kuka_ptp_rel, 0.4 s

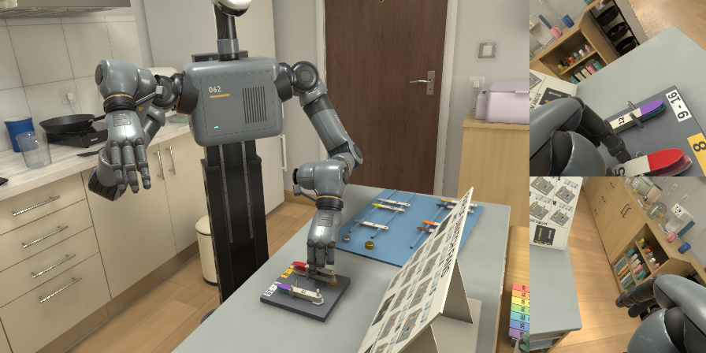R joints 19 38 9 138 41 -114 28, 480 -301 325, 0 0 -100, 100 0 0, 96, tips 17 -13 122, 29 106 123, 6 107 125, -18 107 121. L joints 17 25 -35 107 24 -66 14, 555 61 53, 1 -4 -100, -84 54 -3, 4, tips 16 -31 124, 24 -58 125, 6 -44 69, -13 -41 61. Torso joints 707. Base. Camera 1334 -260 596, -91 24 -34, 28 96 -7

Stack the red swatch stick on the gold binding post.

L: PTP_REL {A1 -0.46, A2 -0.68, A3 0.14, A4 -1.40, A5 0.29, A6 0.17, A7 1.02}
L: GRIP(0.0)
